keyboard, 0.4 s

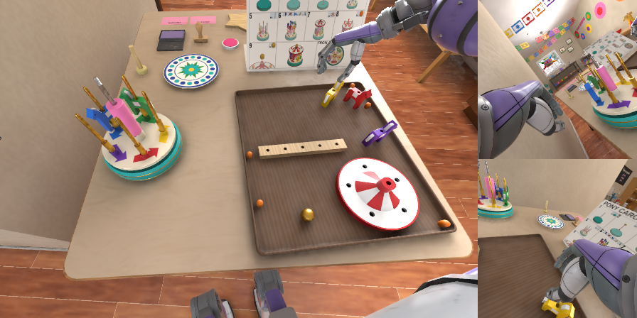R 267 353 497, -17 97 -20, -77 -1 64, 45, tips 15 17 125, 21 77 125, 4 77 126, -13 78 122. L -472 296 207, 10 87 49, -17 50 -85, 10, tips 15 -34 125, 21 -60 126, 4 -59 125, -12 -60 122. Base. Head -18 59. Camera 1205, 0 86 51, 100 0 0

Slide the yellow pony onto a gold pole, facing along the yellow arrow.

R> d30 f19 w8 e1 x1
